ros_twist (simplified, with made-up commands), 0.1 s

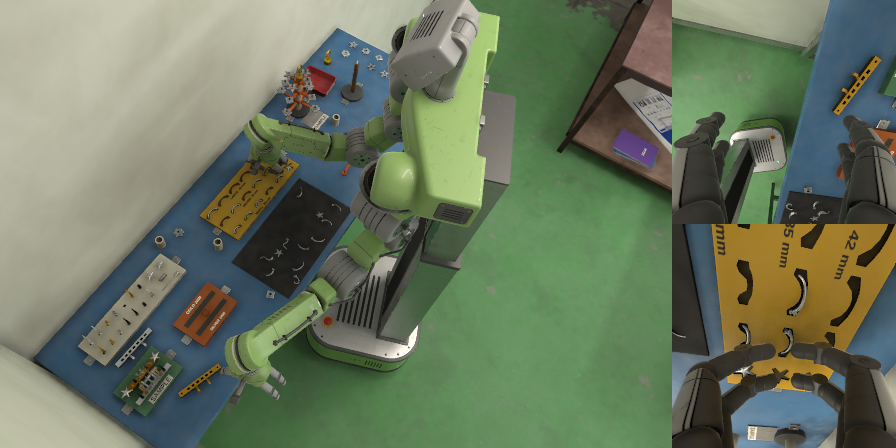R 451 -157 25, -2 -19 -98, 99 -14 0, 14, tips 18 -15 130, 18 15 131, -18 15 131, -18 -15 131. L 298 532 129, 0 0 -100, 98 -18 0, 126, tips 18 74 147, 18 -74 147, -18 -74 147, -18 74 147. Base. Camera 150 791 1505, 2 -47 -88, -97 -21 9

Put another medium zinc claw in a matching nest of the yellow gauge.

right_twist: {linear: {x: -0.149, y: 0.096, z: 0.040}, angular: {x: 0.01, y: -0.01, z: 1.22}}
right_gripper: {position: 0.014}
right_thumb: {thumb_x: 0.000, thumb_y: 0.000, thumb_z: 0.000}
right_index: {index_x: 0.000, index_y: 0.000, index_z: 0.000}
right_middle: {middle_x: 0.000, middle_y: 0.000, middle_z: 0.000}
right_ring: {ring_x: 0.000, ring_y: 0.000, ring_z: 0.000}
left_twist: {linear: {x: 0.000, y: 0.000, z: 0.000}, angular: {x: 0.00, y: 0.00, z: 0.00}}
left_gripper: {position: 0.126}
left_thumb: {thumb_x: 0.000, thumb_y: 0.000, thumb_z: 0.000}
left_index: {index_x: 0.000, index_y: 0.000, index_z: 0.000}
left_middle: {middle_x: 0.000, middle_y: 0.000, middle_z: 0.000}
left_ring: {ring_x: 0.000, ring_y: 0.000, ring_z: 0.000}
cmd_vel: {linear: {x: 0.000, y: 0.000}, angular: {z: 0.00}}
